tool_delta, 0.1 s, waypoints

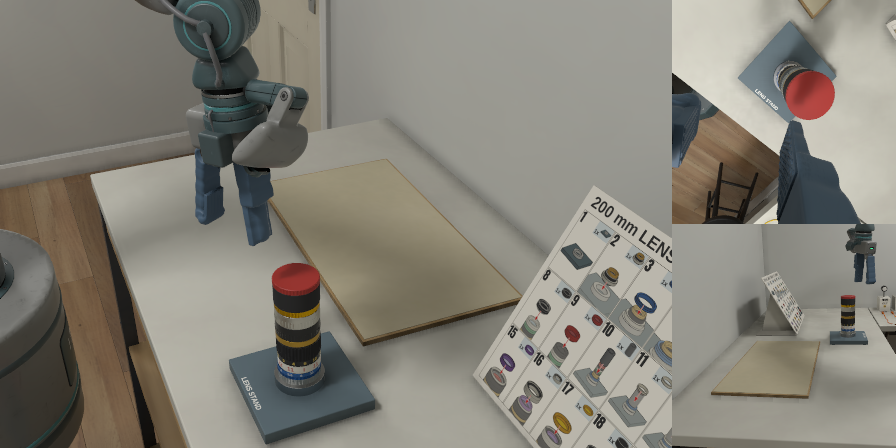R -96 503 790, 10 99 -8, 78 -13 -61, 66. Base. Camera 757, 0 53 85, 100 0 0

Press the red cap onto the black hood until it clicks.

R486470494500499499499 B500500500
